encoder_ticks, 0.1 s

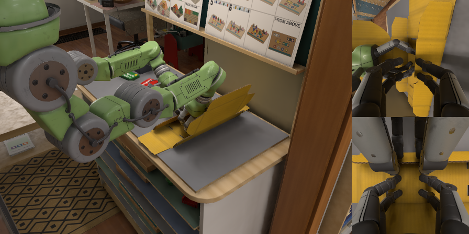R joints -13 18 55 15 53 -102 42, 590 11 34, -1 36 -93, 100 2 0, 36, tips 19 -26 147, 18 26 146, -18 26 146, -18 -26 146. L joints 7 14 48 27 89 -115 -56, 589 63 78, 2 -78 -63, -1 63 -78, 26, tips 18 19 145, 18 -23 146, -18 -23 146, -18 22 146. Torso joints 679. Base. Camera -8 -737 718, 48 68 -56, 81 -59 -2
1903,2254,2679,2215,2646,892,2526,36,19,-26,147,18,26,146,-18,26,146,-18,-26,146,2125,2210,2596,2350,3060,741,1407,26,18,19,145,18,-23,146,-18,-23,146,-18,22,146,679,0,0,2048

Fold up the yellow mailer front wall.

1906,2256,2647,2221,2642,922,2497,36,19,-26,147,18,26,146,-18,38,149,-18,-18,147,2114,2205,2609,2360,3023,742,1423,29,18,22,146,18,-23,146,-18,-23,146,-18,18,145,678,0,0,2048
